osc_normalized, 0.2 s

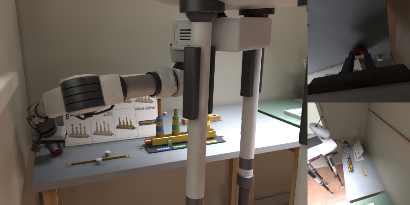R 723 207 842, 36 -41 -84, 75 67 0, 26. Base. Camera -281 757 1292, 65 -72 -24, -75 -66 -2

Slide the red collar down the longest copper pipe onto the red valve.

[-0.053, -0.073, 0.160, -0.003, 0.000, -0.053, 0.99, 0.000, 0.000, 0.000]
